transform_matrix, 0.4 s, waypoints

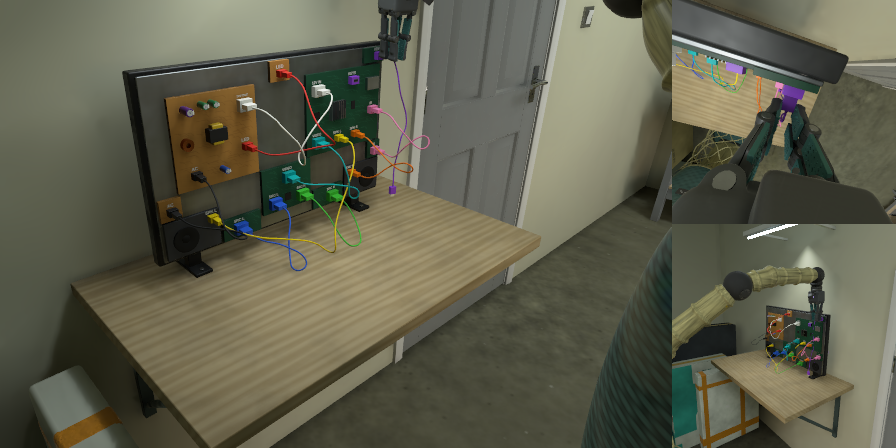R 944 -287 407, 8 1 -100, 11 -99 0, 16. Camera 14 575 589, 71 -54 -45, -60 -80 1
matrix: 0.991 0.106 0.077 0.944 0.106 -0.994 0.008 -0.287 0.078 0.000 -0.997 0.407; gripper: 0.016

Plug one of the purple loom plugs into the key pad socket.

matrix: 0.991 0.115 0.065 0.944 0.115 -0.993 0.006 -0.287 0.065 0.001 -0.998 0.407; gripper: 0.027
